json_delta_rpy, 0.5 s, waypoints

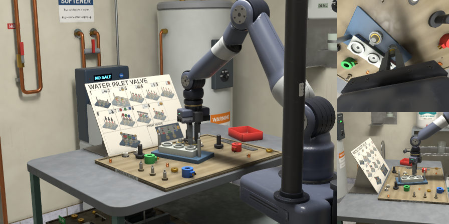R 517 134 65, 1 0 -100, 0 -100 0, 15. Base. Camera -988 910 501, 90 -40 -19, -41 -91 -2

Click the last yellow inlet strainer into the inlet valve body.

{"arm": {"position": {"x": -0.5, "y": 0.2, "z": 0.3}, "rotation": {"roll": -0.1, "pitch": 0.1, "yaw": 0.0}, "grip": 0.27}}
